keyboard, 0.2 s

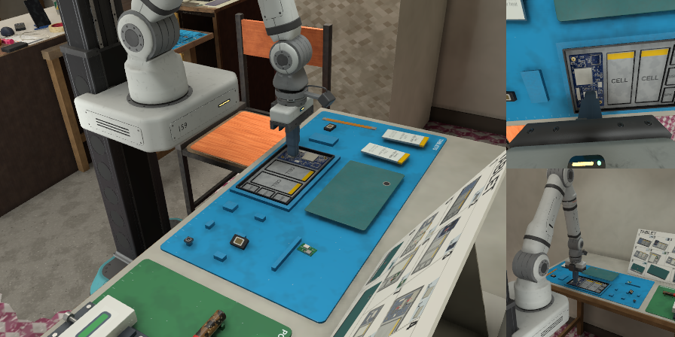R 59 547 947, 1 100 0, -56 0 -83, 0. Base. Camera 568, -3 53 85, 100 6 0

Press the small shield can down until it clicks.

> r18 s1
